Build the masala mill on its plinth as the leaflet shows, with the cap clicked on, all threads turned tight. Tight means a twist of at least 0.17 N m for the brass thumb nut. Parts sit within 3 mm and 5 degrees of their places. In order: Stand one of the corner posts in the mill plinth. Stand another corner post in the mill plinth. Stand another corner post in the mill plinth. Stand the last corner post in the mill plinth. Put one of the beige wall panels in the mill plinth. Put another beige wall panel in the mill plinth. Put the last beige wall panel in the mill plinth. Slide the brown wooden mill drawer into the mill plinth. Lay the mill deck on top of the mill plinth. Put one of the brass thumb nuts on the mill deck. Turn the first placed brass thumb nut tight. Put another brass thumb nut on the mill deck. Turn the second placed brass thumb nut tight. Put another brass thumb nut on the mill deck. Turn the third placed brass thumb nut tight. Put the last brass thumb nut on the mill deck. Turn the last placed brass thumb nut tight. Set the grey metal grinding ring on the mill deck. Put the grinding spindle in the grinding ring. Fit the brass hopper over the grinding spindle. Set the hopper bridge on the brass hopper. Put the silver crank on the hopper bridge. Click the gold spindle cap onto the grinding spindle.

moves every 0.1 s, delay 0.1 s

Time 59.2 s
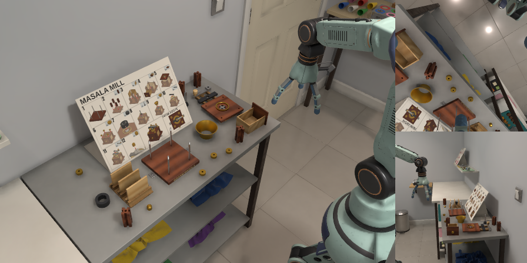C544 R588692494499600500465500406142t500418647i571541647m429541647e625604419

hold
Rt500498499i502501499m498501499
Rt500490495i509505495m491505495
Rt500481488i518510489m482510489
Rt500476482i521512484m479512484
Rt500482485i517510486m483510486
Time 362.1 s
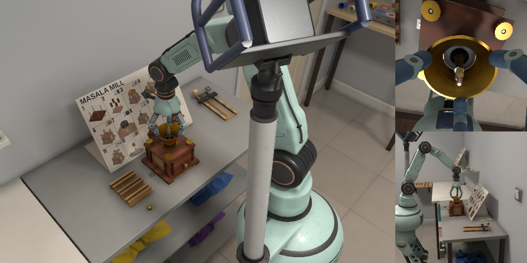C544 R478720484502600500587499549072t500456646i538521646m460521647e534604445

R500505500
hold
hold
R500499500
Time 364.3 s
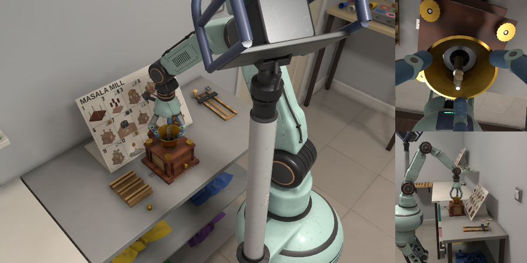C544 R478721484502600500587499549072t500456646i538521646m460521647e534604445

R500492500
R500497500
hold
hold
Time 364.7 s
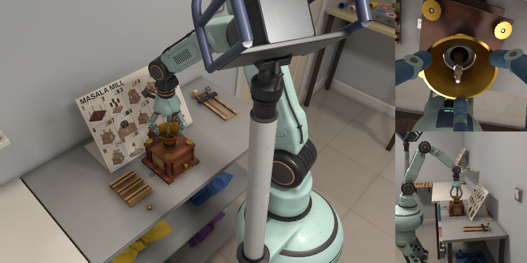C544 R478719484501600500587499549072t500456646i538521646m460521647e535604444

hold
R500501499
R500502499
R500502500
R500502500
R500503500
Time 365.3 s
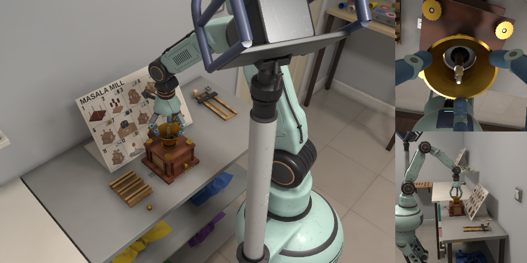C544 R478719484502600500587499549072t500456646i538521646m460521647e534604444

R501504500
R501504500
hold
R500501500
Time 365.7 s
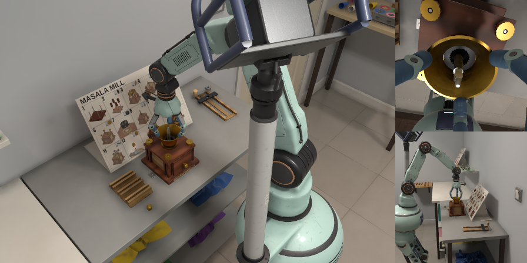C544 R478721484501600500587499549072t500456646i538521646m460521647e534604445

hold
hold
R500501500500500499500
R501503501
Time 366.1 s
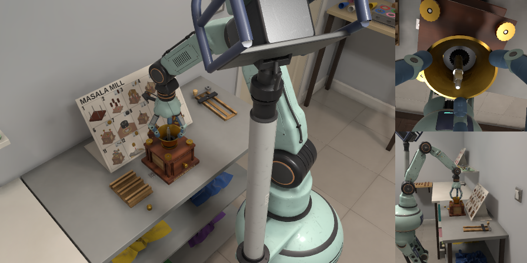C544 R478721484502600500587498549072t500456646i538521646m460521647e533605445

R501504501
R501503501
R501502500
hold
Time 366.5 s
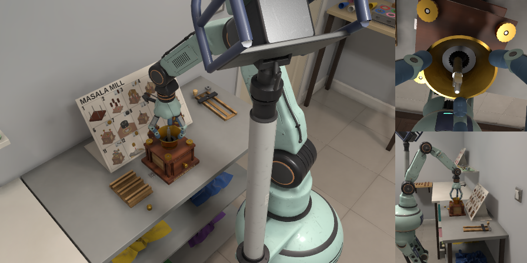C544 R478723484502600500587498549072t500456646i538521646m460521647e533605446

R500501499
R499502499
R498502499
R498502499
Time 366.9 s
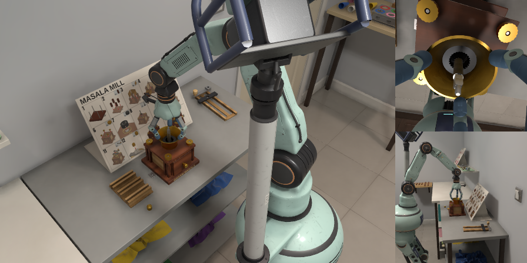C544 R478724484502600500587498549072t500456646i538521646m460521647e532605446

hold
R500501499
hold
hold
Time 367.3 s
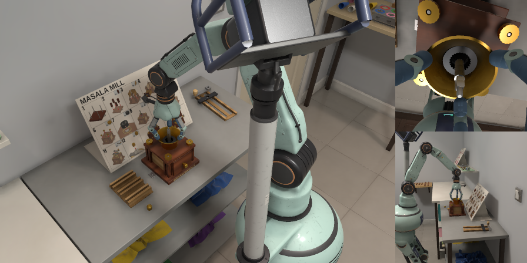C544 R478724483502600500587498549072t500456646i538521646m461522647e532605446

R500501500t500505500m510495498
Rt500501500i494497499m506498499
Rt500494501i503503500m497502500
Rt500489501i509506500m492506500
Rt500487501i511507500m490506500
Rt500488500i511507500
Rt500493500i504503500m497502500
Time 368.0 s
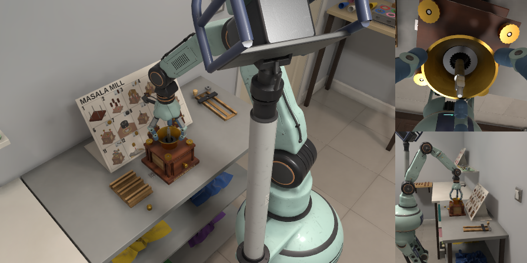C544 R478724483502600500587498549092t500445647i547527646m453527647e532606446

Rt500499500
Rt500502500i499499500
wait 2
R501488503500501500500t500512500i490494500m510494500
R504478510500503500500i489494500
